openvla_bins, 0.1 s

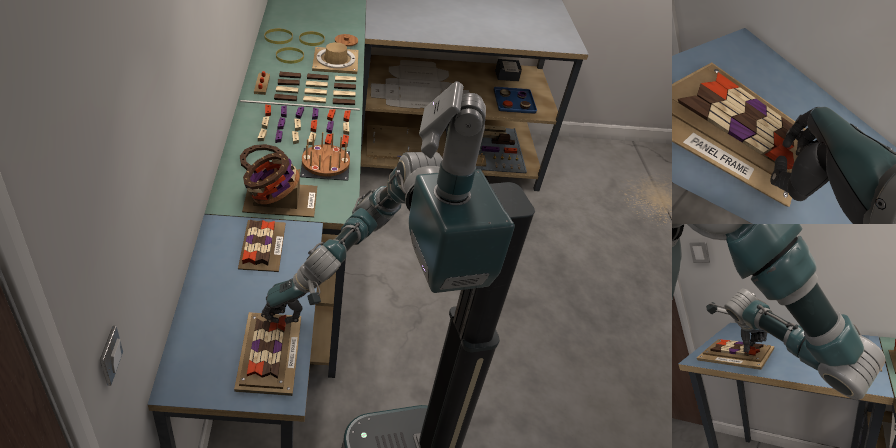R -146 263 1770, -4 80 60, -100 -2 -3, 7, tips 18 31 107, 18 60 108, 6 45 63, -10 43 56, -22 41 51. Base. Camera 1433, 5 -74 -67

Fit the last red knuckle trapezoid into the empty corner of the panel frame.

128 128 128 128 128 127 0 128 128 128 128 128 128 128 128 128 128 128 128 128 128 128 128 128 128
